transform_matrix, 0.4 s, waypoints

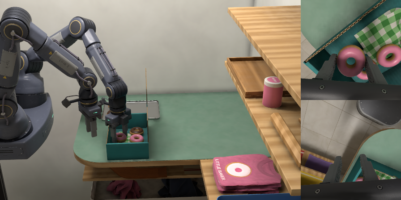R 387 -200 183, 0 0 -100, -50 87 0, 35. L 484 -70 75, 0 0 -100, 67 75 0, 54. Base. Camera 605 -1617 1000, 1 90 -44, 100 -2 -2
right matrix: -0.866 -0.501 -0.002 0.387 -0.501 0.866 0.004 -0.200 0.000 0.004 -1.000 0.183; gripper: 0.035
left matrix: -0.745 0.667 -0.001 0.484 0.667 0.745 0.003 -0.070 0.003 0.001 -1.000 0.075; gripper: 0.054
base: 0.000 0.000 0.000

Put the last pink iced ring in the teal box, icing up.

right matrix: -0.866 -0.501 -0.001 0.387 -0.501 0.866 0.003 -0.200 0.000 0.003 -1.000 0.183
left matrix: -0.745 0.667 0.001 0.483 0.667 0.745 0.003 -0.070 0.001 0.002 -1.000 0.031; gripper: 0.053
